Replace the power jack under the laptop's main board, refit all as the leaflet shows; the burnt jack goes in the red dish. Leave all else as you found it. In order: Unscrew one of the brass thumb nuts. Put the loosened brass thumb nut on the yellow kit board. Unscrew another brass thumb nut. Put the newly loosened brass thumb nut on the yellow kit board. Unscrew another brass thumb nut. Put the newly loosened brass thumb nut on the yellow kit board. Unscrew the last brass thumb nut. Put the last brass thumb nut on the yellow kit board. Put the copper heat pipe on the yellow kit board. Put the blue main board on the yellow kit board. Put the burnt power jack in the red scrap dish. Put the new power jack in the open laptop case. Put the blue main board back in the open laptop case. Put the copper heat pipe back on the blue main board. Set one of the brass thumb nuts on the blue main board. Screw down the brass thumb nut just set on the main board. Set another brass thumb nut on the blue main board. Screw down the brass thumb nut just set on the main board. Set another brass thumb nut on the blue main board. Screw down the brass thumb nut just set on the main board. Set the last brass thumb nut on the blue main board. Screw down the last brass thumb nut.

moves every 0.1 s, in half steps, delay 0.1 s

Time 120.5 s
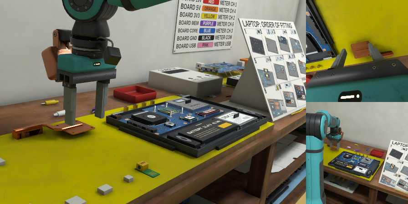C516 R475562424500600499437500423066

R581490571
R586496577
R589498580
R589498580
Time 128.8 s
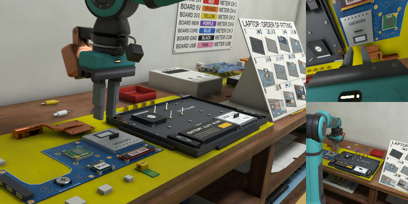C516 R484561428500600499437499423023

R526498582
R520498559
R511498532
hold
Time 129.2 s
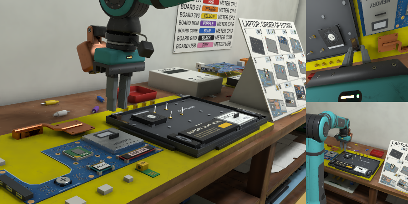C516 R487561440500600500437499423023

R503498503
hold
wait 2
R502506499
R502516499
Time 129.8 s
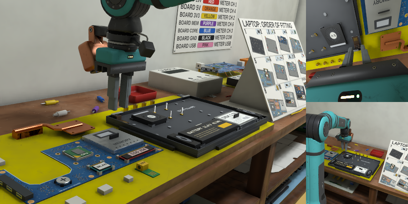C516 R488561441500600500437500423023

R500522500
R500520500
R500514500
R502510499
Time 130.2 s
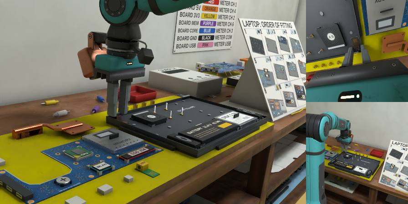C516 R487565441500600500437500423023

hold
hold
hold
R502498499500498500477
hold
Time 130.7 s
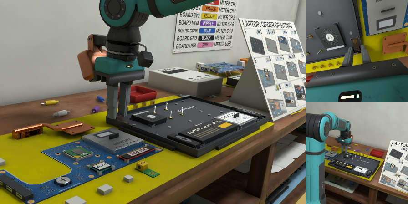C516 R487566441500600500437500423023

hold
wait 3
R502492499
R502484499
R502478499
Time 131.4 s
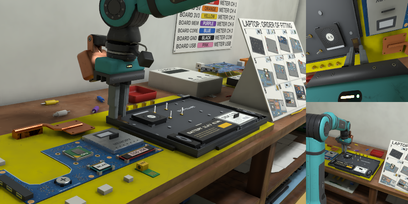C516 R487565441500600500437500422015

R501476502500498500500
R502476512500482500500
R503474526500460500500
R507480552500430500500
